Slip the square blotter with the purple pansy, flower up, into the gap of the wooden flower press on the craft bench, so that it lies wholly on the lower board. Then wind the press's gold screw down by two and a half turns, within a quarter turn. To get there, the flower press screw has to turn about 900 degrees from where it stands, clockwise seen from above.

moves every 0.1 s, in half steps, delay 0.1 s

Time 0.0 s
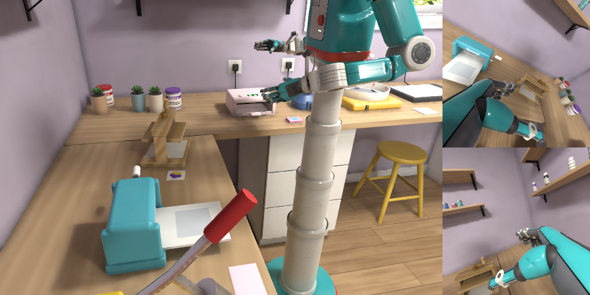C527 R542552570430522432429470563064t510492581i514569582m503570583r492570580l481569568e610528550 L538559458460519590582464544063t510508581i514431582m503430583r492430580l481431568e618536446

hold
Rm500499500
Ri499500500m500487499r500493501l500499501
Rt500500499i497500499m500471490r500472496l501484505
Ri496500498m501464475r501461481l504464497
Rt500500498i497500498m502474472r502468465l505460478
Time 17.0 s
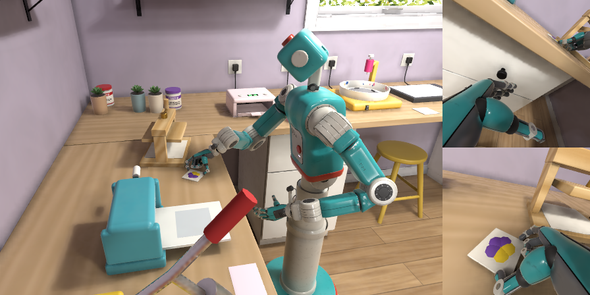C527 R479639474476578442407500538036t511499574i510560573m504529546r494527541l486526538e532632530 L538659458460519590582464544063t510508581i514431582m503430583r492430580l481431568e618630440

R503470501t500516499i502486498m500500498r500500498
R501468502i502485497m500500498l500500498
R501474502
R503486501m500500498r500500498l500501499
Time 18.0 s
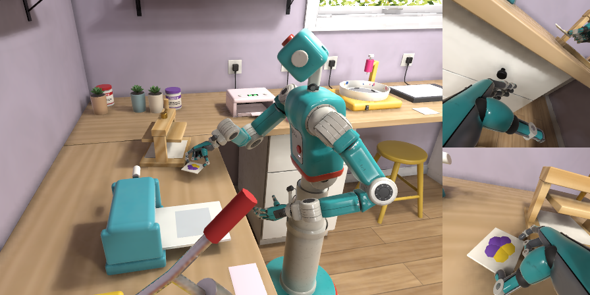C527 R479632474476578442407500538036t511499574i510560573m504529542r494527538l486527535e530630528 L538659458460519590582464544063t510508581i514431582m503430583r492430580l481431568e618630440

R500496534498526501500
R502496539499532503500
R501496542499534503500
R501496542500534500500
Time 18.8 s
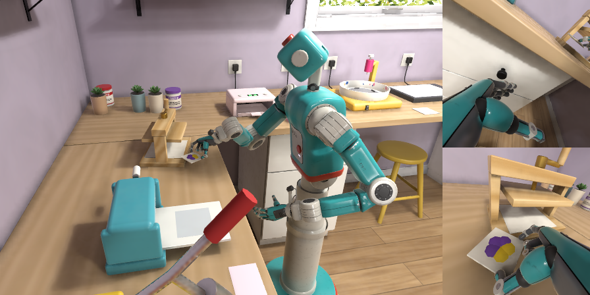C527 R479631489452576456432500574036t512499574i510560573m504529542r494527538l486527534e532632530 L538659458460519590582464544063t510508581i514431582m503430583r492430580l481431568e618630440

R500496540501534502500
R500496540500534500500
R500496540498534501500
R501496542499534503500
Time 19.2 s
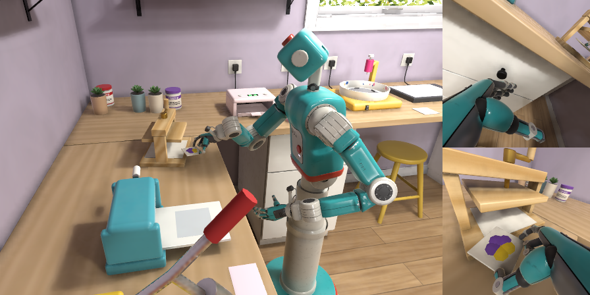C527 R478630498442575470453499588036t513500574i510561573m504530541r493528538l486528534e532632530 L538659458460519590582464544063t510508581i514431582m503430583r492430580l481431568e618630440

R501496542499534503500
R498496540499534503500t499515498i501484497r500501499e502502487
R498496534500530500500e507506477
R501496529500526500500e509506476
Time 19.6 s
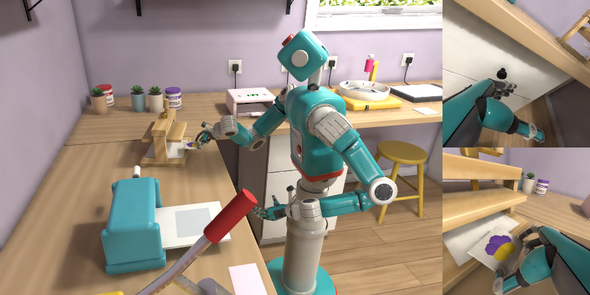C527 R477629507435574485477500597036t513500574i510561573m504530541r493528537l486528534e532632529 L538659458460519590582464544063t510508581i514431582m503430583r492430580l481431568e618630440

R502498520500518500500e505504484
R502498512501510502500e502502493
R500498506e501500496
hold
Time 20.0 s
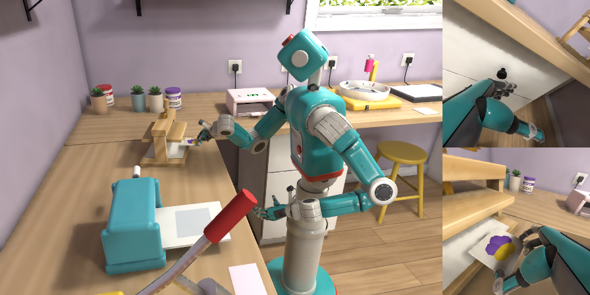C527 R477629512433574494491500600036t513500574i509561573m504530541r493528537l486528534e534633525 L538659458460519590582464544063t510508581i514431582m503430583r492430580l481431568e618630440

Rt498515498
hold
R501500502
R488502502
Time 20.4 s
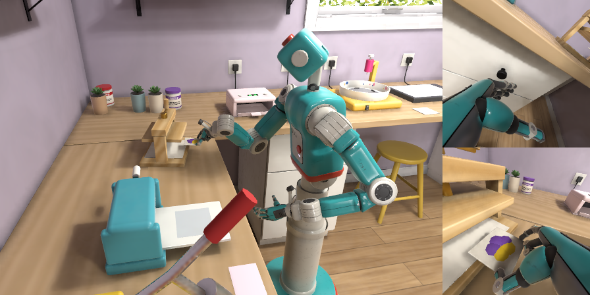C527 R477629512433574494491500600036t512500574i509561573m504530541r493528537l486528534e534633525 L538659458460519590582464544063t510508581i514431582m503430583r492430580l481431568e618630440

R473506500
R460508500
R452510501
R454512500498500501500
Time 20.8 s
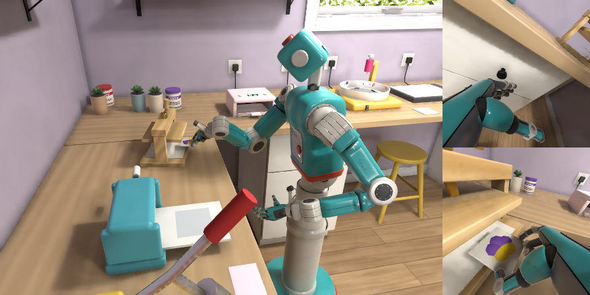C527 R472630512433574494491500600036t512500574i509561573m504530541r493528537l486528534e532632524 L538659458460519590582464544063t510508581i514431582m503430583r492430580l481431568e618630440

R462512500
R475512500
R483510499
R487508500t498515498i503483497
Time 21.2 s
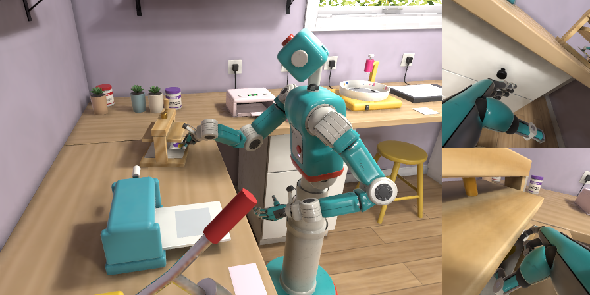C527 R462634512433574494492500600036t512500574i509561573m504530541r493528537l486528534e529628522 L538659458460519590582464544063t510508581i514431582m503430583r492430580l481431568e618630440

R490506501
R494504502
R498502501
hold
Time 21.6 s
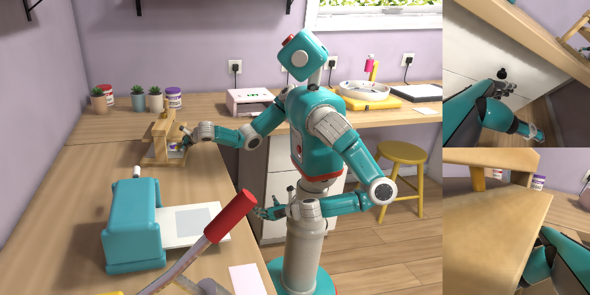C527 R460635512433574494492500600036t511500574i511561573m504530541r493528537l486528534e528627521 L538659458460519590582464544063t510508581i514431582m503430583r492430580l481431568e618630440

hold
hold
Rt500508500i500491500
Rt501500500i500499500
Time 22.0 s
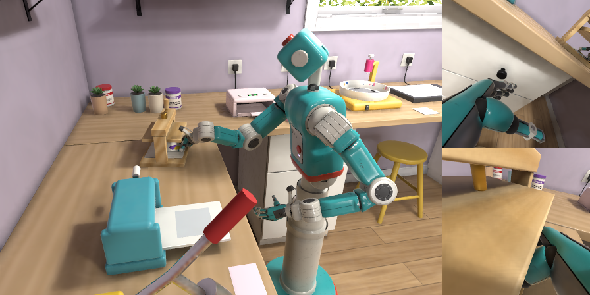C527 R460635512433574494491500600036t511500574i511561573m504530541r493528537l486528534e528627521 L538659458460519590582464544063t510508581i514431582m503430583r492430580l481431568e618630440

Rt501497502i500502502
Rt501495504i501505504
Rt499493504i500509506m500499502r500500501l500500501
Rt499494503m500500504r500498502l501498502
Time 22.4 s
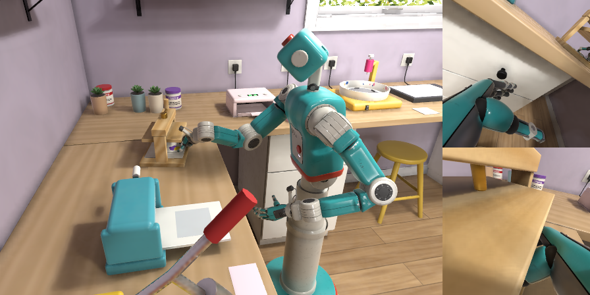C527 R460635512433574494491500600040t512497576i511564576m504530541r493528537l486528534e528627521 L538659458460519590582464544063t510508581i514431582m503430583r492430580l481431568e618630440

Rt498497502i499502502m500500504r500499503l500499503
Rt498498501m500500504r500498503l500498502
R505498503t497499500m500500503r500500504l500500503
R514494504i498500501m500499503r500500503
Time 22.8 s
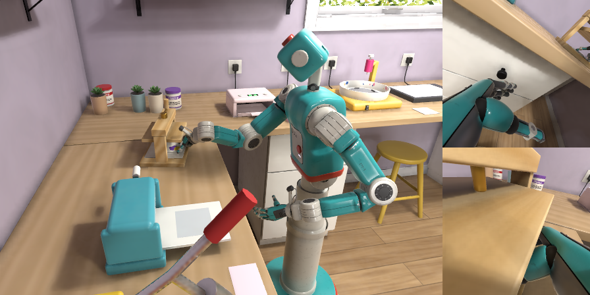C527 R460635512433574494491500600048t512492580i511570580m504529546r493527540l486526536e528627521 L538659458460519590582464544063t510508581i514431582m503430583r492430580l481431568e618630440

R527488504t497500500
R537480503t500501500i500499500r500500501l500500501
R545474504
R556470505e511512513
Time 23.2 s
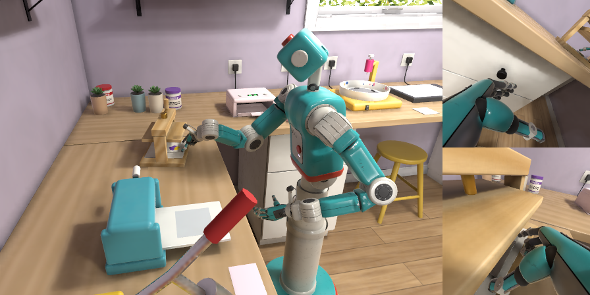C527 R465632512433574494491500600048t509491580i510570581m504528549r493527543l486526539e530629522 L538659458460519590582464544063t510508581i514431582m503430583r492430580l481431568e618630440

R559470506i500501500e512512511
R554472504e518514490
R541478504e521514474
R527486504499502498500e516508478
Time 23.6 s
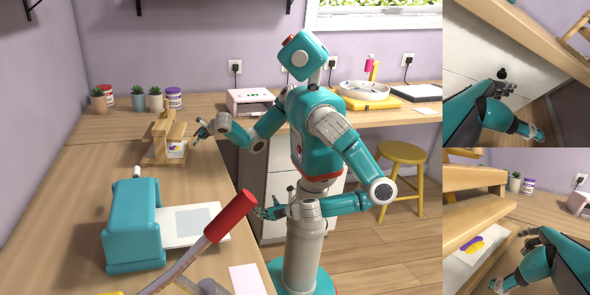C527 R476626513433574494491501600047t510492580i510570580m504528549r493527543l485526539e533633523 L538659458460519590582464544063t510508581i514431582m503430583r492430580l481431568e618630440

R514492504e508502487
hold
hold
hold
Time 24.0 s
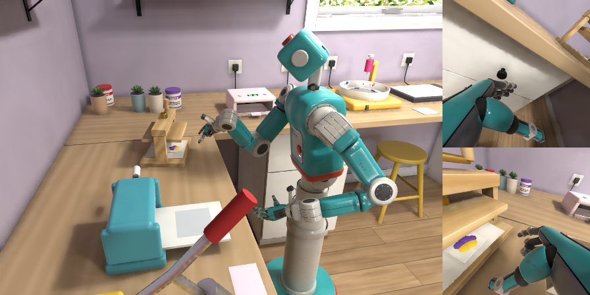C527 R480624513433574494492501600047t510492580i510570580m504528549r493527543l485526539e536634520 L538659458460519590582464544063t510508581i514431582m503430583r492430580l481431568e618630440

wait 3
R500500500
hold
hold
R503498501
R501496502503498501500
R497482503507494502500
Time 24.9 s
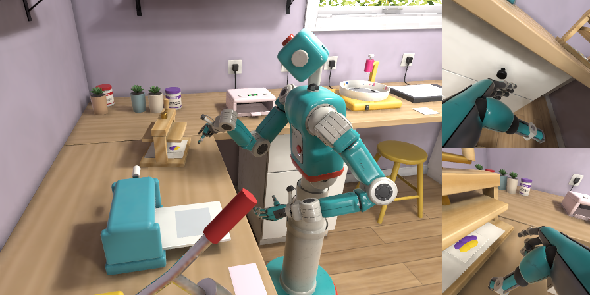C527 R480625513433574494492501600047t510492580i510570580m504528549r493527543l485526539e536634520 L538659458460519590582464544063t510508581i514431582m503430583r492430580l481431568e618630440

R492466507511488503500
R486452509518482503500
R482440508523478505500
R480436509525476505500
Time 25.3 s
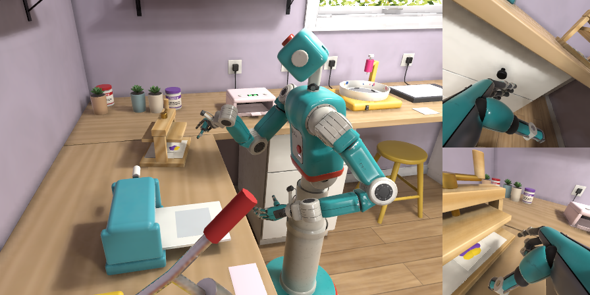C527 R478618514433574495484492598047t510492580i510570580m504528549r493527543l485526539e532631521 L538659458460519590582464544063t510508581i514431582m503430583r492430580l481431568e618630440

R480436511527476504500
R478436511527476504500
R478436509525474505500
R476438510525474505500e472466524
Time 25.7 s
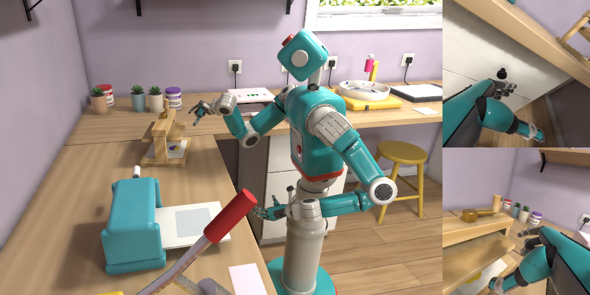C527 R473604516431573497467473590047t510492580i510570580m504528549r493527543l485526539e526625525 L538659458460519590582464544063t510508581i514431582m503430583r492430580l481431568e618630440

R474442510525476505500
R468448512525476505500
R464454512525476505500
R457460512523476505500
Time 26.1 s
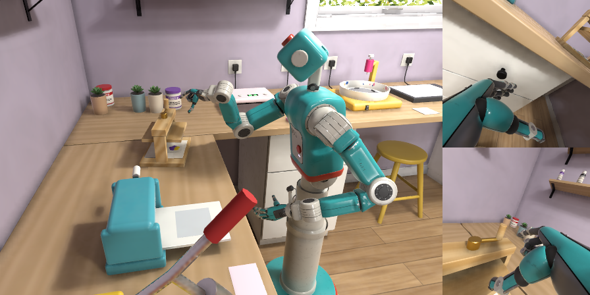C527 R466592517430571497452456576047t510492580i510570580m504528549r493527543l485526539e520618529 L538659458460519590582464544063t510508581i514431582m503430583r492430580l481431568e618630440

R451464511523476507500
R445470513525476507500
R441476513525476505500
R437480514525476505500
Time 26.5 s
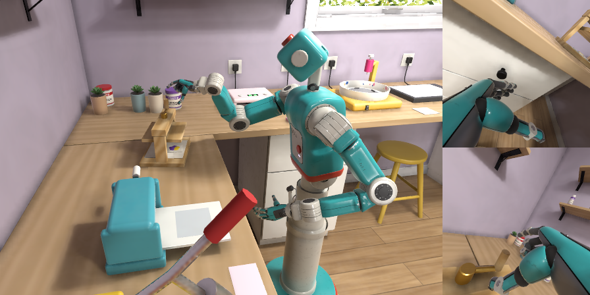C527 R455584520428569497442442557047t510492580i510570580m504528549r493527543l485526539e517612534 L538659458460519590582464544063t510508581i514431582m503430583r492430580l481431568e618630440

R433484513525474505500
R430486512525474505500
R433490513525476505500
R445502513521480506500
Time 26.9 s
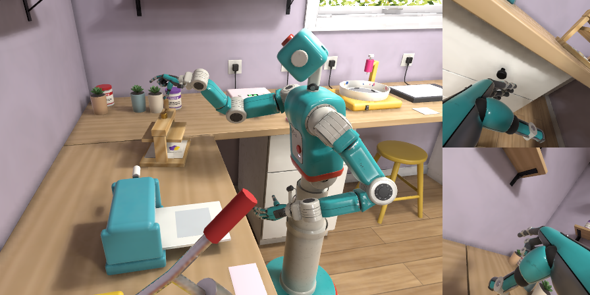C527 R440581523427568496435432533047t510492580i510570580m504528549r493527543l485526539e515604536 L538659458460519590582464545063t510508581i514431582m503430583r492430580l481431568e618630440

R461516510516484503500
R482524508509490501500
R499526504
R507520502501500502500
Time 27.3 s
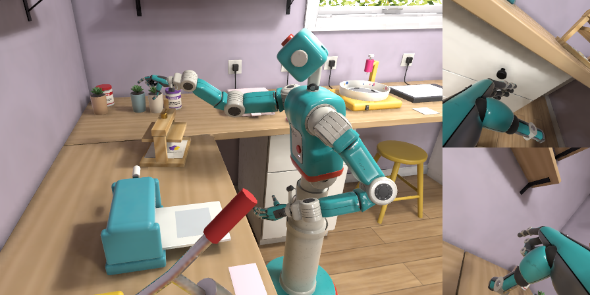C527 R431584525426567496434427517047t510492580i510570580m504528549r493527543l485526539e514599537 L538659458460519590582464545063t510508581i514431582m503430583r492430580l481431568e618630440

R507510502
R504504501
hold
hold
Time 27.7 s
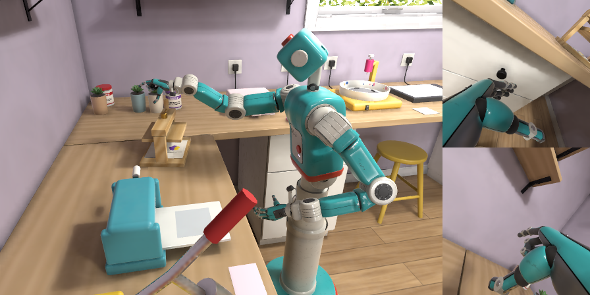C527 R431587525425566496434427517047t510492580i510570580m504528549r493527543l485526539e515602538 L538659458460519590582464544063t510508581i514431582m503430583r492430580l481431568e618630440

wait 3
R506498500
hold
R504500501
hold
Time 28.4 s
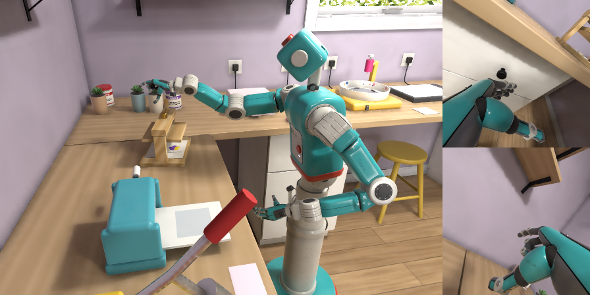C527 R432587525425566496434427517047t510492580i510570580m504528549r493527543l485526539e515603538 L538659458460519590582464544063t510508581i514431582m503430583r492430580l481431568e618630440

hold
R523500507500500494500
R545500511500502487500
R568500501500502485500e515522533
R583502484501500485500
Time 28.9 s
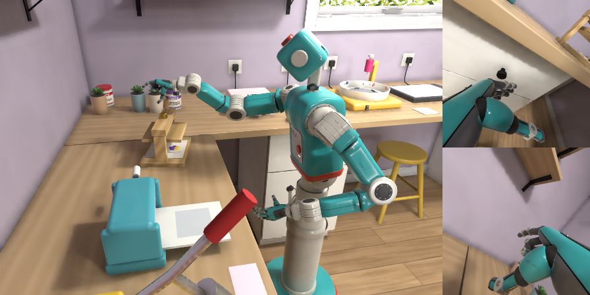C527 R436587526428570496431430517047t510493580i510570580m504528549r493527543l485526539e516605541 L538659458460519590582464544063t510508581i514431582m503430583r492430580l481431568e618630440

R584502460502498487500
R575500438501500489500
R550500419
R519498410498500501500t501498499
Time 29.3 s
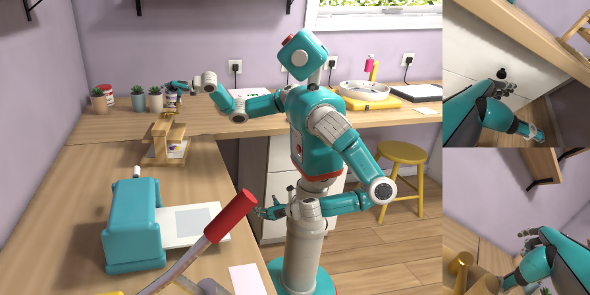C527 R454588516435576497424437517046t509493580i510570580m504528549r493527543l485526539e518610540 L538659458460519590582464545063t510508581i514431582m503430583r492430580l481431568e618630440

R483496415499500509500
R455496431500500513500
R435496460499500517500t502500500
R422496487498498520500
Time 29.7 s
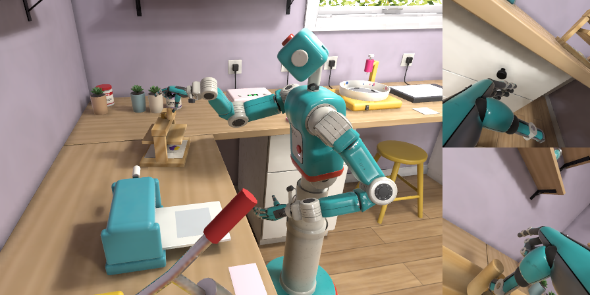C527 R450587501432573497428433517049t509491579i510570580m504528549r493527543l485526539e516607530 L538659458460519590582464544063t510508581i514431582m503430583r492430580l481431568e618630440

R417496516499498517500
R421496542499500515500t501502501
R438498568499500511500
R458500585
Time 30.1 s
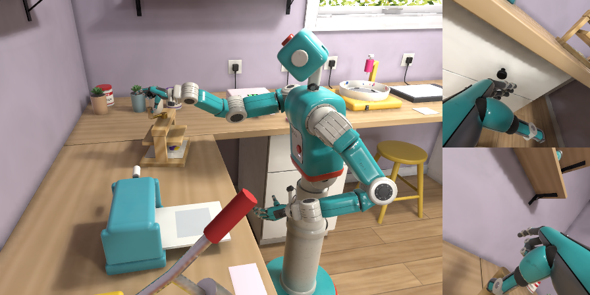C527 R432587503423564496436425517049t511491579i510570580m504528549r493527543l485526539e514600525 L538659458460519590582464544063t510508581i514431582m503430583r492430580l481431568e618630440

R481498592500500500500t498502501
R507498588498502494500
R542500571498502488500t497501500e511530574
R574502548501500485500
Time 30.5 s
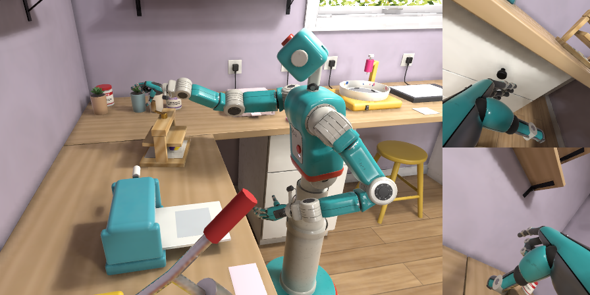C527 R427587521423564496436425518047t512493580i510570580m504528549r493527543l485526539e513597533 L538659458460519590582464544063t510508581i514431582m503430583r492430580l481431568e618630440

R591502515503498482500
R593502489503498482500
R586502462501500485500t499498499
R577500439500500487500
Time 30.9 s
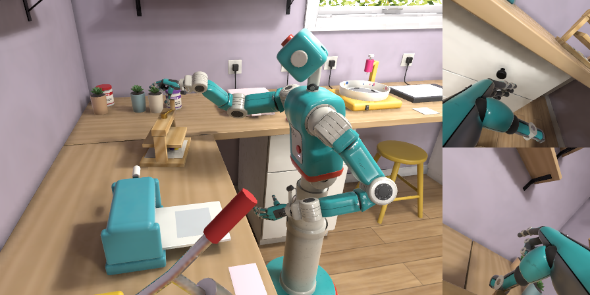C527 R444587526432573496428433517045t510494580i510570580m504528549r493527543l485526539e518605548 L538659458460519590582464545063t510508581i514431582m503430583r492430580l481431568e618630440

R554500420
R526498410500500500500t501498499
R489496413498500507500
R460496427498500513500t503498500
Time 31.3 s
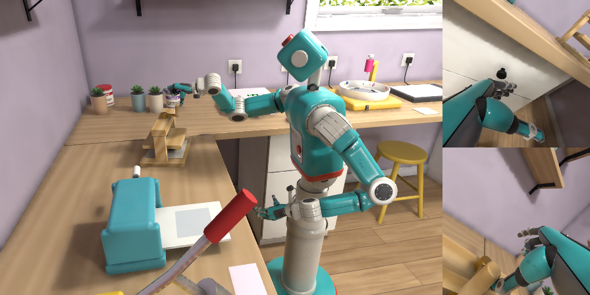C527 R455588510435576497424437517047t508493579i510570580m504528549r493527543l485526539e517607541 L538659458460519590582464544063t510508581i514431582m503430583r492430580l481431568e618631440

R437496453499500517500
R423496483499500517500t503500501
R420498513499500517500t502501501
R422498538499500517500t501502501
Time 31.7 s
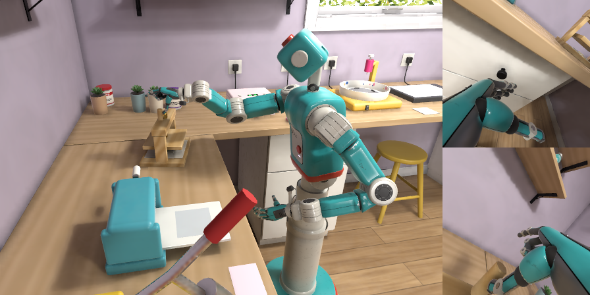C527 R442587499428569496431429517049t510490579i510570580m504528549r493527543l485526539e514603529 L538659458460519590582464544063t510508581i514431582m503430583r492430580l481431568e618630440

R434498561498500513500t500503500
R452498580
R477498591500500500500t499503500
R502498590501500496500t498502501
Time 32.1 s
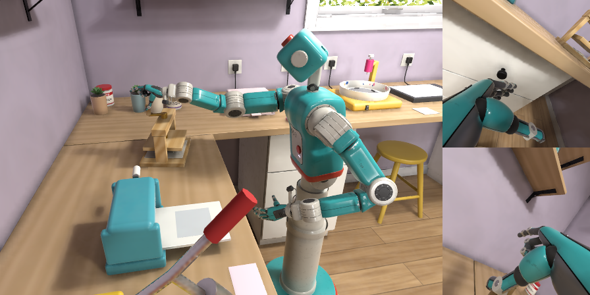C527 R427587510422563496438424518048t512492579i510570580m504528549r493527543l485526539e513596528 L538659458460519590582464544063t510508581i514431582m503430583r492430580l481431568e618630440

R535500575501502489500e511520574
R565502553500500485500t497501500e521532584
R585504521501500483500e525532570
R593502495503500482500
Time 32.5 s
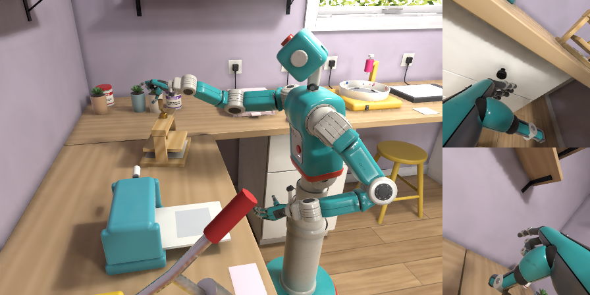C527 R433587526426568496433428518045t511495580i510570580m504528549r493527543l485526539e516600544 L538659458460519590582464544063t510508581i514431582m503430583r492430580l481431568e618630440

R590500467501500483500
R581500445500500487500t500499500
R560500424500500494500
R534500411t501499500
